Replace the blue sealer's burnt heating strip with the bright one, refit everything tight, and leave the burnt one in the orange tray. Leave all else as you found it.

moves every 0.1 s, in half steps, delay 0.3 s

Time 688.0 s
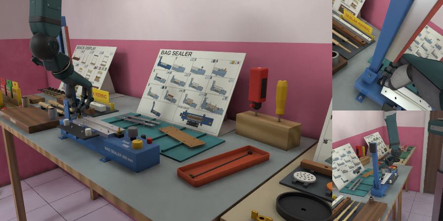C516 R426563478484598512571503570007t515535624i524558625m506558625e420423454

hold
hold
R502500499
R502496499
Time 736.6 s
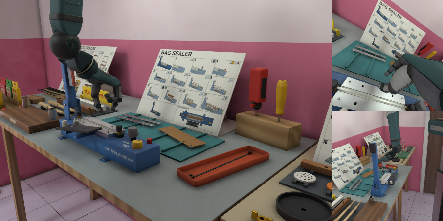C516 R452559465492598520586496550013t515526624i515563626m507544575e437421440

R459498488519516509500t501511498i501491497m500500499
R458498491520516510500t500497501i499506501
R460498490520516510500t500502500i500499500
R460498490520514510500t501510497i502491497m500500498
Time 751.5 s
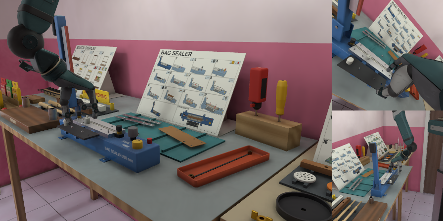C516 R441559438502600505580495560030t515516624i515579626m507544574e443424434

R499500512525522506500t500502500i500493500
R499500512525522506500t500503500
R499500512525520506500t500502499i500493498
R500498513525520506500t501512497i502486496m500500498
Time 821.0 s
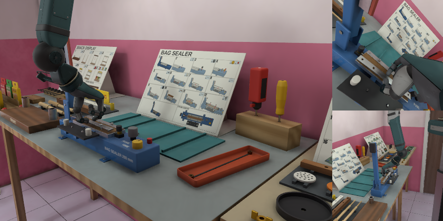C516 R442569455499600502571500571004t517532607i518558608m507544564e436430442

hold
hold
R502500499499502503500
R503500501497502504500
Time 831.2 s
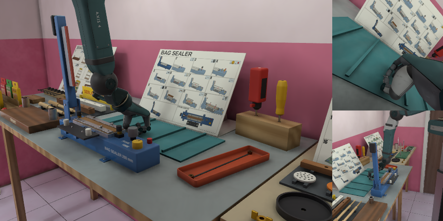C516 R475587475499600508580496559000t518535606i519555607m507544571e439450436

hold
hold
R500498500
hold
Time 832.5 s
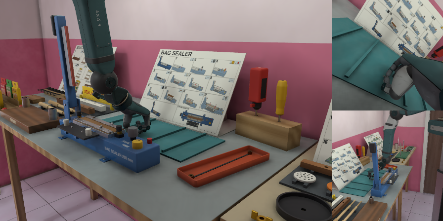C516 R475586475499600508580496559000t517535606i519555608m507544568e440450436

R510498513515518508500
R510498513515520508500
R510498513515518508500
R510498513516518506500
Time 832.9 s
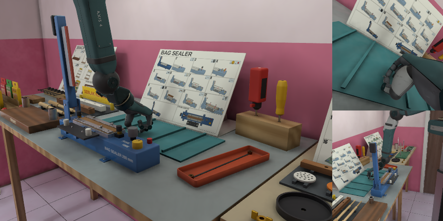C516 R476586477495599515586496551000t517535606i519555608m507544568e440450436

R509500514516518506500
R508500512516518506500
R508500512518518505500
R508500512518518505500
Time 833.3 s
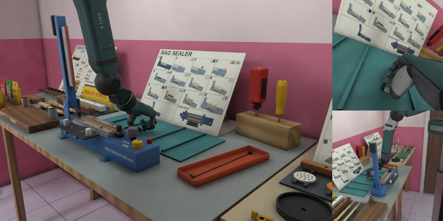C516 R479586480493596527592496538000t517535606i519555608m507544568e439452436

R508502512518516505500
R507502510518516505500
R506500508520516504500
R506500508520516504500
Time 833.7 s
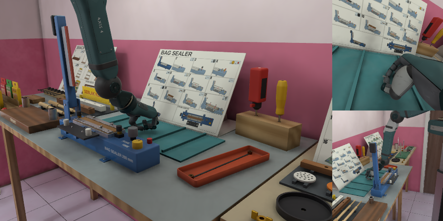C516 R480585483493592539597496526000t517535606i519555608m507544568e439455436

R506502508519514502500
R505502506519512502500
R504502505521512501500
R504502503521512501500
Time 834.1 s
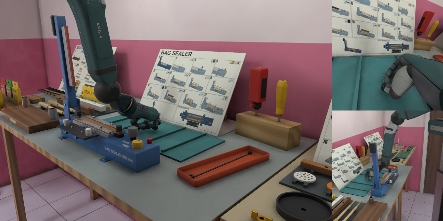C516 R482585486495585552599497514000t517535606i519555608m507544568e438458435

R504502503521512501500
R501502502520510500500
R500502500513506499500
R499502498
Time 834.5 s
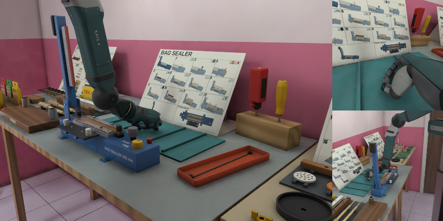C516 R483585488499577563600497505000t517535606i519555608m507544568e437463434

hold
hold
hold
R500502500
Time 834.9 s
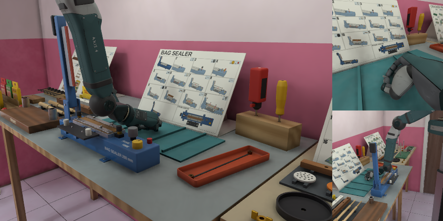C516 R483586488502571570600497500000t517535606i519555608m507544568e436466433

hold
R500502500t501502500
hold
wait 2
R500502500497500504500
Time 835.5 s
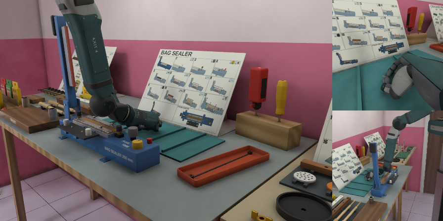C516 R483586488502571570600497500000t517536606i519555608m507544568e436467433

R500502500494500507500
R501500502494500507500
R500500500494500507500
R500502500495500504500
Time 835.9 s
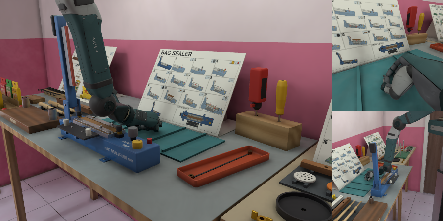C516 R483586488502572569600497500000t518536606i519555608m507544568e436467433

hold
R500500500
hold
hold
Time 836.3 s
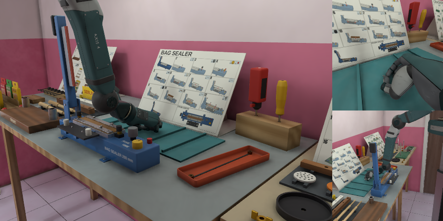C516 R483587488499575567600502500000t518536606i519555608m507544568e436465434

Rt500501500i500499500
Rt500501500i500499500
Rt500498500i500502500
Rt500495500i499504500
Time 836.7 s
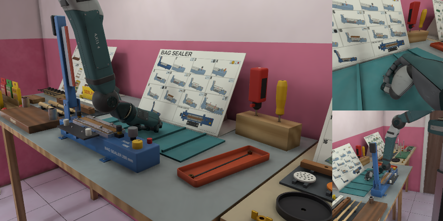C516 R483587488498575566600502500000t518536606i519555608m507544568e436464434

Rt500496500
Rt500498500i499505500m500500501
Rt500501500m500500502
Rt500501500
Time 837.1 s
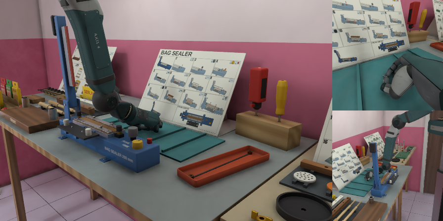C516 R483587488499575566600502500001t518534606i519556608m507544568e436464434

Rm500500502
Rm500500502
Rm500500502
Rm500500502
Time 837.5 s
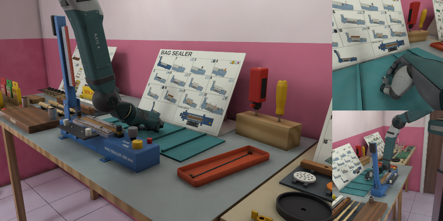C516 R483587488499575566600502500004t518533606i518561608m507543571e436465434

Rm500500502
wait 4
R498500501
R496500502
R495500503
R497500504500500500500
hold
hold
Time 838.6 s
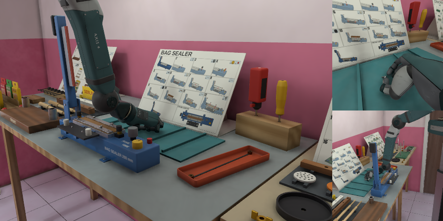C516 R483587488498575567600502500004t518533606i518561608m507543573e436464434

R498500501
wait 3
Rt500505500i501495500m500500501
hold
Ri501495500
Ri501495500
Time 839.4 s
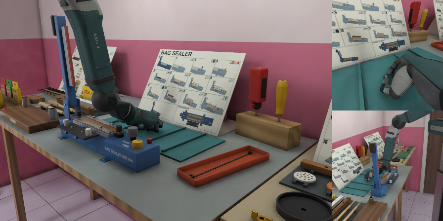C516 R482587489498575567600502500004t518533606i518561608m507543573e436464434

Rt500497500i500499500
Rt500498499i500498499m500500498
R500500500i500499498m500500497
Rt500502499i500497499m500500497
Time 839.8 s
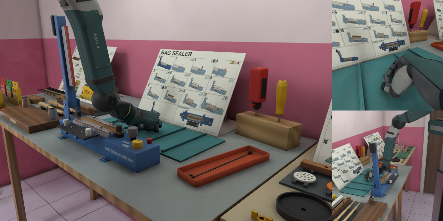C516 R482587489498575567600502500000t518537607i519556608m507543574e436465434

R500500500500500500500m500500497
Rt500501500i500501500m500500503
R500500500t500502499i500499499m500500502
Rm499500500
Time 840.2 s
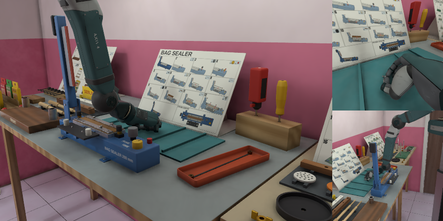C516 R482587489498575567600502500000t518535606i519554607m507543571e436464434

R500498500t500502499m500500497
R500496500
R500494500m500500497
R500494500t500501500i500499500
